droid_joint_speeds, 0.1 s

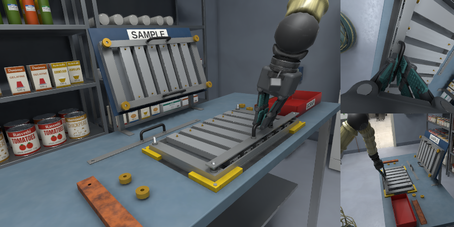R joints 138 22 34 126 -86 -45 17, 633 -114 86, 26 -10 -96, 90 -34 28, 9. Torso joints 608. Base. Camera 577 499 295, 48 -83 -29, -87 -48 -8

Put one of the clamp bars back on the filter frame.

[-0.09, 0.08, 0.06, -0.01, -0.10, -0.08, 0.04, 1.00, -0.001, 0.000, 0.000, 0.00]
